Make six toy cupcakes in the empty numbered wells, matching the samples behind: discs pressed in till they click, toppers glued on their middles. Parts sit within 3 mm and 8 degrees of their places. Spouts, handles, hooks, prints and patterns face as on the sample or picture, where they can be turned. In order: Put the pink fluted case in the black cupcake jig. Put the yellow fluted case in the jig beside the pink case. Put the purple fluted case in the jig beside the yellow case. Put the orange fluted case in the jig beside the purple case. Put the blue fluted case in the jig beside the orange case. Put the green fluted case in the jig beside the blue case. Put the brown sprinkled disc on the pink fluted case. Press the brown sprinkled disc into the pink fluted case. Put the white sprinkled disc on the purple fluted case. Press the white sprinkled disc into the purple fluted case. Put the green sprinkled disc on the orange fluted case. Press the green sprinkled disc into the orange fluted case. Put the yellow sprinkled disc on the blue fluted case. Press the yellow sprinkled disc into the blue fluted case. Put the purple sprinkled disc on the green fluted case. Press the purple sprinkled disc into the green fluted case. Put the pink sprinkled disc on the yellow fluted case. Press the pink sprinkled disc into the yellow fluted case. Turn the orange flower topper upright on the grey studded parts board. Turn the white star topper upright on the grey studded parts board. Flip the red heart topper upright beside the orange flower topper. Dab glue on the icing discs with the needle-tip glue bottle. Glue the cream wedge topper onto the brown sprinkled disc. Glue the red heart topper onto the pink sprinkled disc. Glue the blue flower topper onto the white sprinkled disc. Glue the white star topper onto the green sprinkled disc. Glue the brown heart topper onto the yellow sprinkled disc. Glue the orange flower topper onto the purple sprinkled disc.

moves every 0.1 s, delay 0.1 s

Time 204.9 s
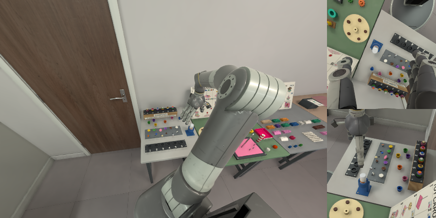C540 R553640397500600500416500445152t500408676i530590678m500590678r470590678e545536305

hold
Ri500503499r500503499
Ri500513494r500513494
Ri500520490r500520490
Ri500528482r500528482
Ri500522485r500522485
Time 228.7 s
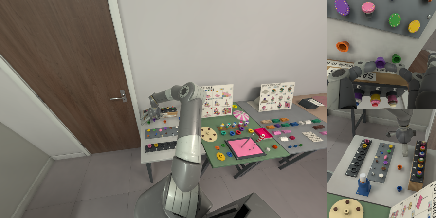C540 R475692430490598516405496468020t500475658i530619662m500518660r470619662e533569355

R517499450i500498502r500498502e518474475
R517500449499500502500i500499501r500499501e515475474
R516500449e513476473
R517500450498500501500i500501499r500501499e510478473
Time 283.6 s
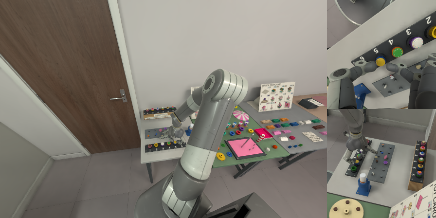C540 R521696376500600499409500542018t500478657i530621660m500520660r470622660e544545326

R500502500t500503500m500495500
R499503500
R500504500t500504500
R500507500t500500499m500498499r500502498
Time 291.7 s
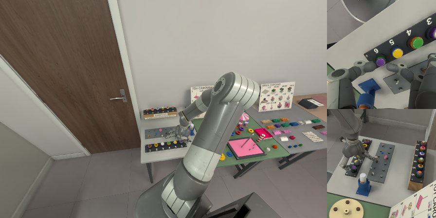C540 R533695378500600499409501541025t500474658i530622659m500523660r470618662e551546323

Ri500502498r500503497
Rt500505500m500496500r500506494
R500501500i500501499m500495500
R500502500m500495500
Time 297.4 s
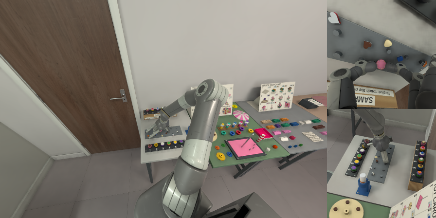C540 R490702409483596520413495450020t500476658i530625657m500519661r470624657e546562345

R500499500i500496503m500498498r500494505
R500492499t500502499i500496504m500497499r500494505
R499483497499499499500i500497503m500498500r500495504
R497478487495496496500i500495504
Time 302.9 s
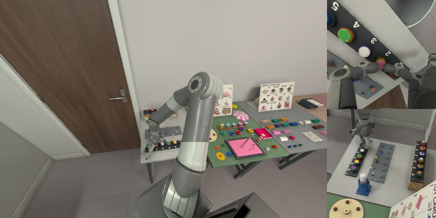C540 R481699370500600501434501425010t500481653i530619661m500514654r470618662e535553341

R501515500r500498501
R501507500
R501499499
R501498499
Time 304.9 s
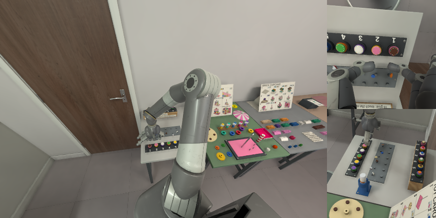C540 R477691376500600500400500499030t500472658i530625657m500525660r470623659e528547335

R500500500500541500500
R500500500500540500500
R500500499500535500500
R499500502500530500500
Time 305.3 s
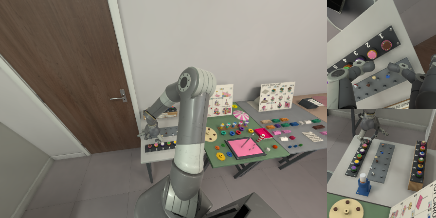C540 R477691376500600500418500557030t500472658i530625657m500525660r470622659e523545333

R493500510500524500500
R485500520500519500500
R480501526500517500500e490512516
R479502527500518500500e489513517
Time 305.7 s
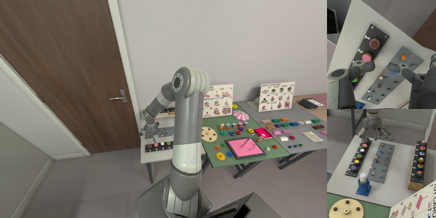C540 R473691382500600500443500582030t500472658i530625657m500525660r470622659e518548337

R480506527500519500500e485515518
R481511526501517500500e484516518
R487516518501512500500
R494517509501506500500
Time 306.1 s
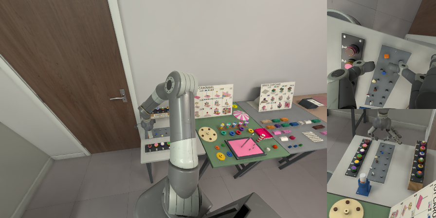C540 R464695394500600499469501595030t500472658i530625657m500525660r470622659e512555345

R498511503
hold
R500500500
hold
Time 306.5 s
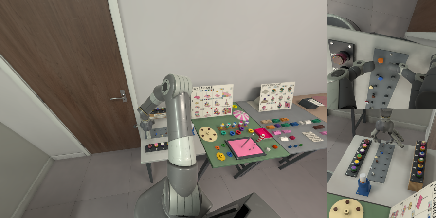C540 R463698395500600500470500596030t500472658i530625657m500525660r470622659e510556347

R500501500t500504500m500496500r500502498
R500506500t500505500m500495500
R500511499t500505500m500495500
R500511500t500504500m500495500r500503497
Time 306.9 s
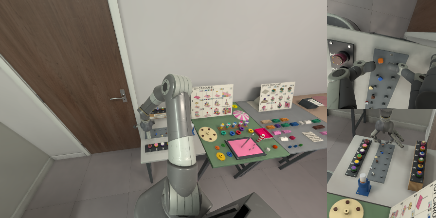C540 R463701395500600500470500595022t500476658i530625657m500521660r470621660e510558348

R500509500t500503500m500495500
Rt500503500m500495500
R500501500t500503500m500495500
Rt500504500m500495500
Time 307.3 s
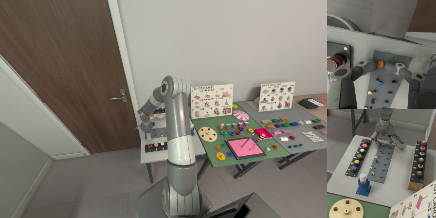C540 R463703395500600500470500595014t500479658i530625657m500516660r470621660e509559349

Rt500504500m500495500
Rt500501500m500495500
Rt500500499i500498502m500498499r500503498
Ri500495504r500501499
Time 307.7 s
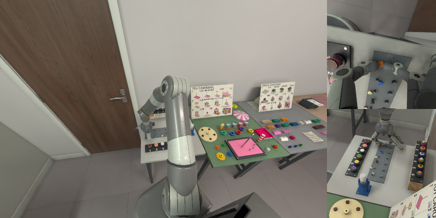C540 R463703395500600500470500595009t500481659i530625657m500513661r470621660e509559349

Ri500494505r500499500
R500499500t500501499i500495504r500497502
R499492499500499502500t500502499i500496503m500498499r500495504
R499485499500496504500
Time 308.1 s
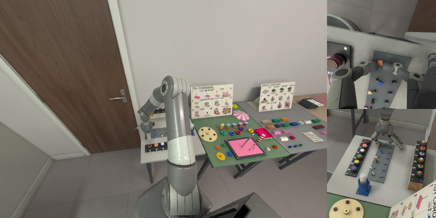C540 R463703394500600500470500595008t500481658i530619662m500512660r470620661e510558348

R498486499499492507500i500497502r500497503
R496493499499489511500
R495498500498487513500r500498501
R495500499497487513500r500501499
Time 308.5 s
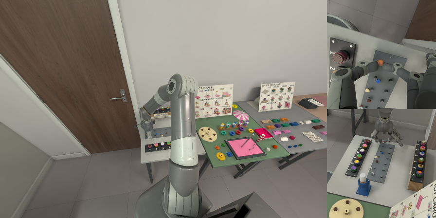C540 R461698394485599498455495589008t500481658i530616664m500512660r470616664e522559349

R495503499497487513500r500501499
R495506500497487512500r500500499
R497510500497491509500
R498513500498495505500
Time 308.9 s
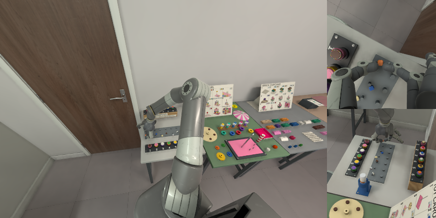C540 R459700393470595489441491580008t500481658i530616664m500512660r470615664e535568354

R499511500
R501507501500500501500
R501504501
Re504503501
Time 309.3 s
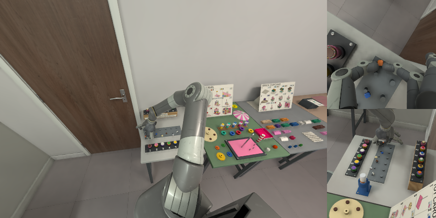C540 R459704394468594488440490579008t500481658i530616664m500512660r470615664e537572356

R500500500r500500501
hold
hold
Rt500501500m500499500r500499500
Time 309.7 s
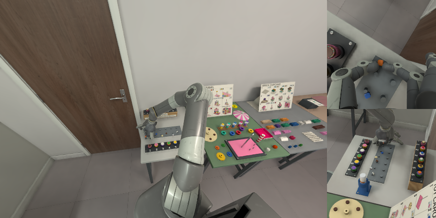C540 R459704394468594488440490579007t500481658i530616664m500512660r470616664e537572356

R500501500t500499500m500501500r500500499
R500500500t500497500m500503500r500500499
R500498500t500496500m500504500
R500496500t500495500m500505500
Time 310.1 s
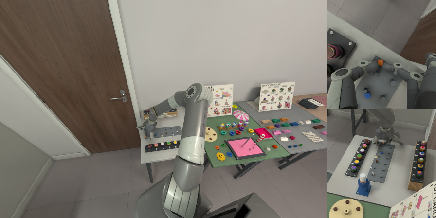C540 R459704394468594488440490579010t500480658i530616664m500513660r470615664e537572356

R500494500t500493500i500504497m500510500r500505497
R500492500t500495500i500507495r500506496
R500491500t500497500i500507494r500506496
R500494500i500505496r500505496
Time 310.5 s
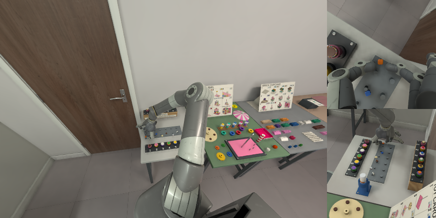C540 R459701394468594488440490579025t500474658i530621660m500522660r470620661e538570354

hold
Ri500502498
hold
R500499499t500498500m500503500r500501499
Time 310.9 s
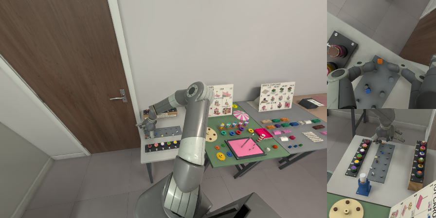C540 R459700394468594488440490579027t500473657i530624657m500524660r470624658e538570354

R502492500500501500500
R506485501500503499500
R516484502501509497500
R525489503501515496500
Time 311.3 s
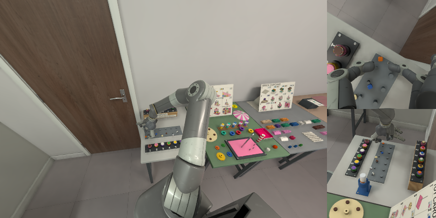C540 R462695394469595491445490583032t500472657i530624657m500527660r470625657e538565350

R529494504501517496500
R530497505501517496500
R529499504500517495500
R529500504500517495500
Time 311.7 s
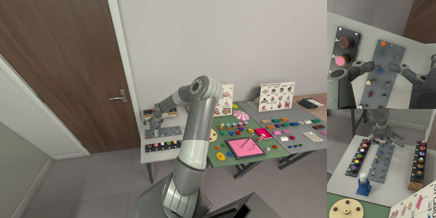C540 R475693397474597499469492595032t500472657i530624657m500527660r470625657e538557343

R529500505500517495500
R530499505500518495500
R529500504499517494500e494491492
R529500505499517494500
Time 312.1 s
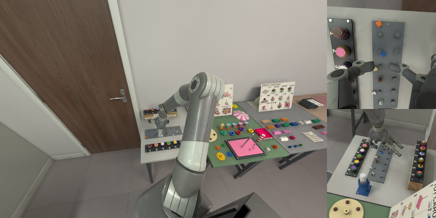C540 R490693399484599505497495600032t500471657i530624657m500527660r470625657e536552339

R529500506499517495500
R529499505498517496500
R529499505498517495500
R530500506498517495500
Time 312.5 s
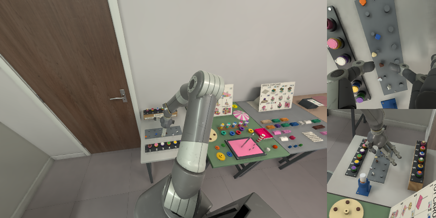C540 R502693401491599506521496598032t500471657i530624657m500527660r470625657e533550337

R530500505497517495500
R530500505497517496500
R529500505497517496500
R529501505497517496500
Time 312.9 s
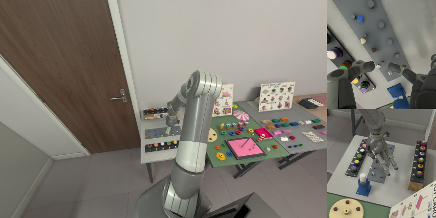C540 R515693404498600503546499589032t500471657i530624657m500527660r470625657e532550338

R530503506497517496500
R529506505496516497500
R521510504497512498500e505510510
R512513502499506498500e504510510
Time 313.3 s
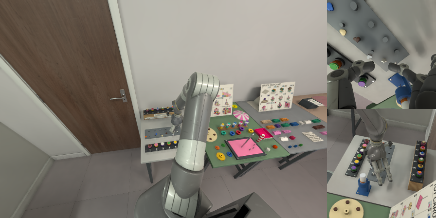C540 R527696406502600498565501576032t500471657i530624657m500527660r470625657e533553341

R505509501500502499500
R501503500500501499500
hold
hold
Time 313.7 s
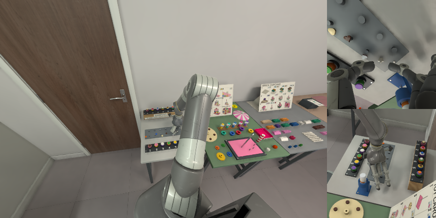C540 R528698406503600497567500574032t500471657i530624657m500527660r470625657e533555343

R499506500t500505500m500496500
R499512501500499500500t500506500m500495500
R500512501
R500508500m500495500
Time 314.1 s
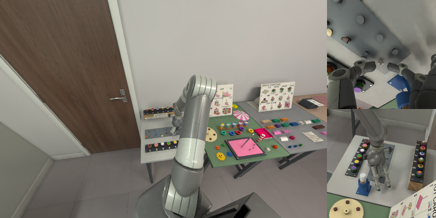C540 R528702406503600497567500575023t500476657i530624657m500523660r470625657e533557345

Rt500502500m500495500
Rt500502500m500495500
Rt500503500m500495500
Rt500504500m500495500
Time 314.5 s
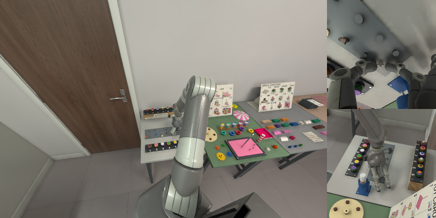C540 R528703406503600497566500575016t500478658i530624657m500517660r470625657e533558345

Rt500504500m500495500
Rt500504500m500495500
Rt500499500m500499500
Rt500500499i500498502m500499499r500497503
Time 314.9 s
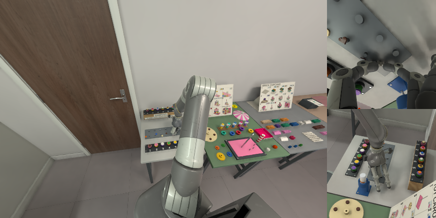C540 R528703406503600497566500575009t500481658i530624657m500513660r470625657e533558345

R500499500i500497503r500495504
R500493500501499501500t500502499i500496504m500498499r500494505
R499486500502497502500i500494505r500494505
R498484501504492503500i500494505
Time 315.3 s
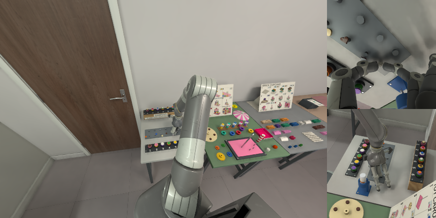C540 R528700406502600499565500576009t500481658i530620661m500513660r470619662e534556343

R496488502506488505500r500497502
R496493502507486507500
R496497502507485508500r500499501
R496499502507485508500
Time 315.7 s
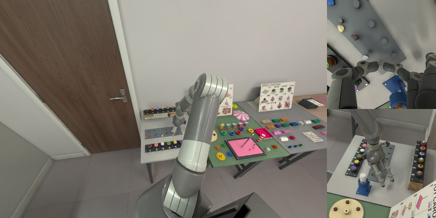C540 R526696408490599509545496589009t500481658i530616664m500513660r470616664e542553338

R496500503506486508500
R496500503505486508500
R497501503505486509500
R497503503505485509500
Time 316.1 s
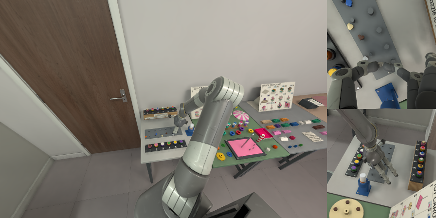C540 R524696409476596513525493597009t500481658i530616664m500513660r470616664e555557334

R497504503504485510500
R496507503504486510500
R497511503503487509500e536532499
R498513502502491506500
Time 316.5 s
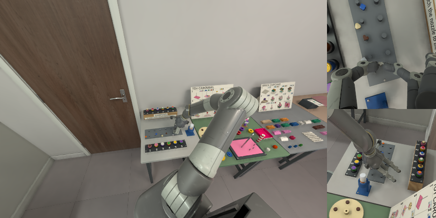C540 R522699410462592512507490599009t500481658i530616664m500513660r470616664e571568333

R500513501501496503500
R500510500
R502507500
hold
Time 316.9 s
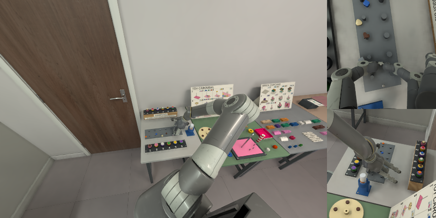C540 R522704411459591511504489599009t500481657i530616664m500514660r470616664e574573335

R500503500
hold
hold
Rt500501500
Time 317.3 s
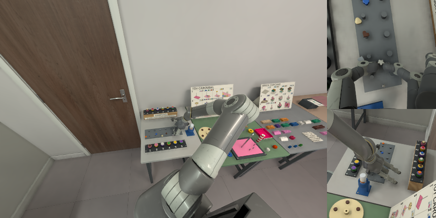C540 R522704411459591511504490599009t500481657i530616664m500513660r470616664e574574335

Rt500501500m500499500
Rt500499500m500501500
R500499500t500497500m500502500
R500496500t500496500m500504500
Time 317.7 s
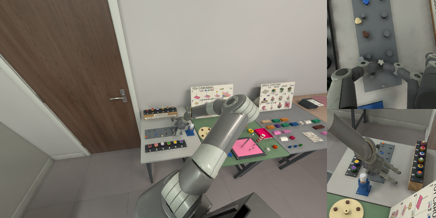C540 R522704411459591511504490599010t500481657i530616664m500514660r470616664e574574335

R500493500t500493500i500502498m500509500r500502498
R500492499t500493500i500505496m500510500r500505496
R500491499i500507495m500508500r500507494
R500494500i500506495r500506495
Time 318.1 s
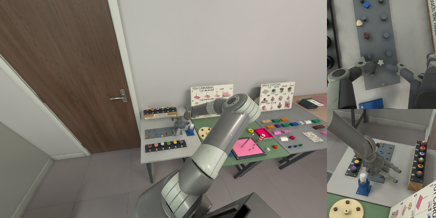C540 R522701410459591511504490599026t500474657i530621660m500524660r470620661e574571333

Rt500498501r500504496
Ri500502498r500503498
Ri500505496
R499498500
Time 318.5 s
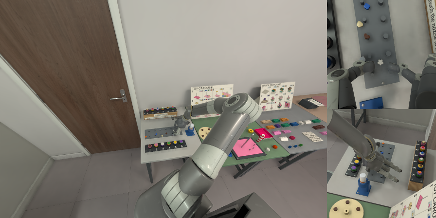C540 R522700410459591511504490599030t500472658i530622660m500525660r470625657e574571333

R499492499500502498500i500503497
R499487498500504496500
R498487496500508492500
R498491494499511488500
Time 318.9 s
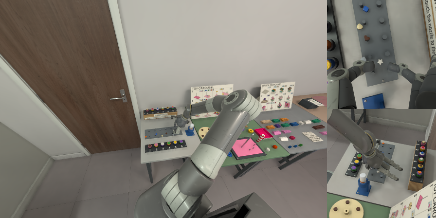C540 R522695409469594514512489599030t500472658i530625657m500525660r470625657e567563332

R497493494498512487500
R497495495498513487500
R498497495498513486500
R497497494497513486500
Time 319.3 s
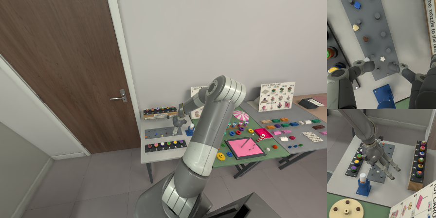C540 R521694407488598515527488596030t500472658i530625657m500525660r470625657e545551334

R496497495496513487500
R497499495495513487500
R498499496495513487500e460499508
R497499496495513487500e465503509
